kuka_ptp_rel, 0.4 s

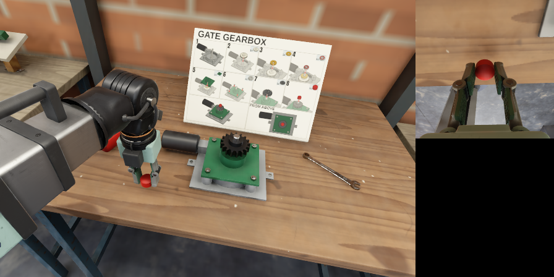R joints -15 88 40 40 0 -88 -16, 572 137 62, 0 0 -100, 52 -86 0, 29. Torso joints 682. Base. Camera 384 -172 512, 59 44 -68, 64 -76 6

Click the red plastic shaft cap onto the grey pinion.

PTP_REL {A1 5.14, A2 4.93, A3 34.5, A4 34.4, A5 0.00, A6 -4.91, A7 -5.14}
GRIP(0.0)
